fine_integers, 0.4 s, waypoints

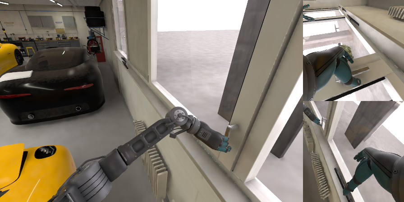R 315 -427 1721, 0 0 -100, 100 0 0, 96, tips 15 -12 123, 21 106 124, 4 106 125, -13 107 122. L 757 58 1483, 78 -40 -49, 47 88 3, 40, tips 15 -9 124, 15 -85 125, 7 -43 73, -10 -41 65. Base. Head 34 29. Camera 235 51 1917, 72 49 -49, 56 -83 0
31470,-42680,172115,-22209,-22212,-10,9600,1494,-1203,12307,2111,10565,12424,395,10633,12532,-1254,10669,12163,75723,5826,148296,5274,20251,-2689,3983,1490,-902,12391,1491,-8462,12495,654,-4308,7313,-997,-4063,6522,0,0,0,5927,5079

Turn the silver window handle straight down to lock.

31457,-42666,172108,-22210,-22209,0,9600,1492,-1200,12307,2112,10562,12425,393,10631,12533,-1256,10666,12164,69648,9508,150078,5361,20230,-2731,4003,1472,-849,12348,1485,-8472,12491,655,-4321,7354,-996,-4071,6568,0,-3,-2,5924,5080
